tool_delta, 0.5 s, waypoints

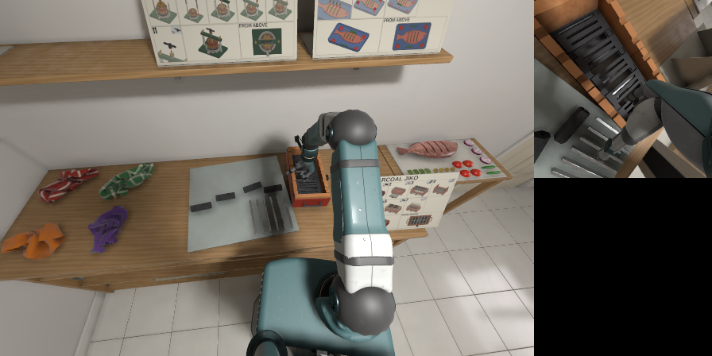R 142 786 556, -59 78 -19, 79 61 7, 72, tips 15 -12 123, 15 106 124, 6 44 75. Base. Head 7 55. Camera 953, 0 82 57, 100 0 0

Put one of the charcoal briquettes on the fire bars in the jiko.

R500448494499491483474t500516501i500478502m500500499 B500500500
